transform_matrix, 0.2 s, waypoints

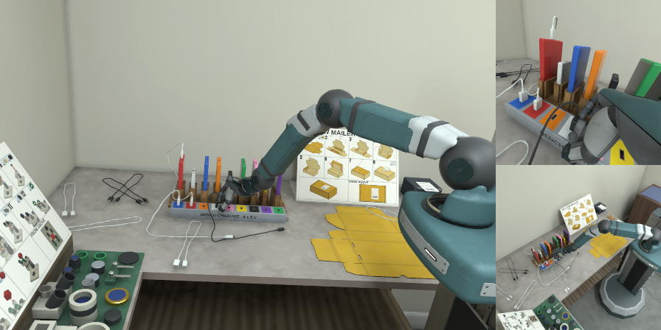R 546 -546 38, 52 1 -86, 11 -99 5, 18, tips 18 23 107, 17 68 107, 7 44 68. Base. Camera 570 745 707, -8 -93 -37, -99 5 10
matrix: 0.850 0.108 0.516 0.546 0.120 -0.993 0.010 -0.546 0.514 0.054 -0.856 0.038; gripper: 0.018; thumb: 0.018 0.023 0.107; index: 0.017 0.068 0.107; middle: 0.007 0.044 0.068
base: 0.000 0.000 0.000

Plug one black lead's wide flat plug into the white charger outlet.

matrix: 0.851 0.099 0.516 0.540 0.113 -0.994 0.005 -0.546 0.514 0.054 -0.856 0.057; gripper: 0.019; thumb: 0.017 0.024 0.106; index: 0.017 0.072 0.107; middle: 0.007 0.044 0.074
